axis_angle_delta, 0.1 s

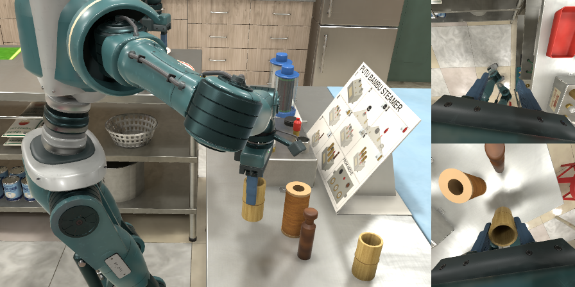R 289 -331 131, 0 0 -100, -70 -72 0, 47. L 303 330 256, 0 0 -100, 76 -65 0, 61. Base. Camera -168 -1010 676, 41 78 -47, 89 -45 3

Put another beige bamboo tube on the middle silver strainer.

right position: 3.0 4.6 4.0; rotation: 0.00 0.00 1.00 12.5; gripper: 3.3
base: 0.0 0.0 0.0
